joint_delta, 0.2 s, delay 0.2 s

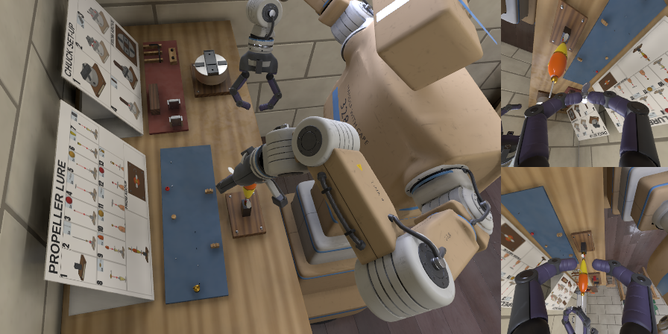R joints 119 47 -84 133 -64 22 24, 317 -130 215, 12 48 -87, -97 25 0, 21, tips 0 -19 130, 0 18 131. L joints 125 28 -89 108 -69 20 32, 408 83 264, 25 -40 -88, 86 52 1, 6, tips 0 12 130, 0 -10 130. Torso joints 445. Base. Camera 507 486 944, -17 -52 -84, -98 20 8

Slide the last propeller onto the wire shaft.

R500500500500500500500501t500500500i500500500 L526466549532496536544494t500497499i500504498 B500500500
